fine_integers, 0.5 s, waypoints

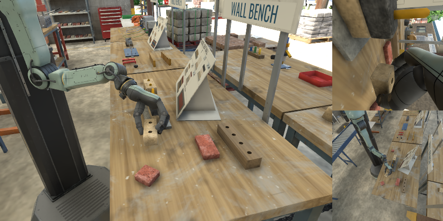R 598 121 930, 54 -54 -65, 71 71 0, 43, tips 21 25 149, 27 87 150, 5 87 150, -16 81 145. Base. Camera 1064 -307 1359, -59 65 -49, 75 66 -4
59829,12134,92975,8827,21340,-4147,4260,2074,2505,14872,2707,8671,14995,497,8679,14963,-1644,8066,14532,0,0,0

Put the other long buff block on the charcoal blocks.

56284,17647,102007,8351,21428,-3860,2809,2071,4342,14483,2645,7450,14696,513,8010,14769,-1646,8050,14535,4,0,1
